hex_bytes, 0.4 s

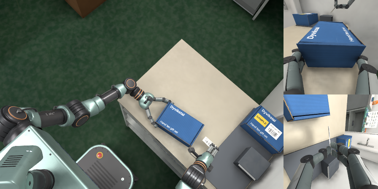R 326 1262 109, 53 66 53, 45 -75 48, 0, tips 0 -6 144, 12 6 147, -12 6 146. L 112 1373 299, 77 31 -55, -58 1 -81, 126, tips 0 73 146, 12 -71 146, -12 -69 147. Base. Camera 2234, 0 96 28, 100 0 0

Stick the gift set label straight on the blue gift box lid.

C057CF81C8548797A6FFF8008008008007F37F78008008007FF8007FC8008008001DF800800800800800800800800800800800800
